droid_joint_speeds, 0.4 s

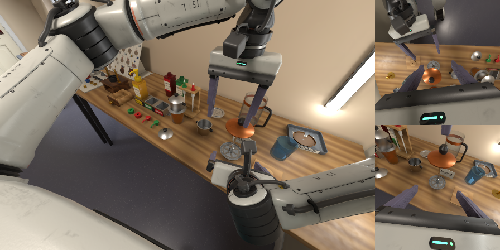R joints 94 13 -113 132 35 -96 -59, 430 -26 125, 76 5 -65, 7 -100 0, 128. L joints 106 15 -83 83 -75 102 -113, 455 33 279, 0 0 -100, 6 100 0, 90. Torso joints 376. Base. Camera 146 30 528, 66 27 -70, 37 -93 0

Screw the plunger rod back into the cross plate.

done
